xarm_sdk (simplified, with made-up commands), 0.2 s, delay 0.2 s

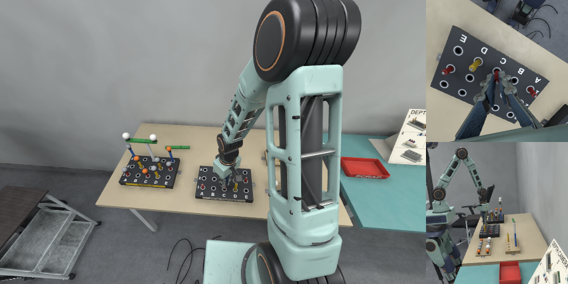R 360 111 88, -1 0 -100, -70 72 1, 10. Base. Camera -1 140 758, 67 5 -74, 7 -100 0
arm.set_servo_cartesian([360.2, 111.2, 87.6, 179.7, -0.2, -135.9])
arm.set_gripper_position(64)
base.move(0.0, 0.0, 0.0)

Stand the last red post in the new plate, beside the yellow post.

arm.set_servo_cartesian([360.1, 111.2, 83.0, 179.7, -0.2, -135.9])
arm.set_gripper_position(0)
base.move(-0.1, 0.2, 0.0)
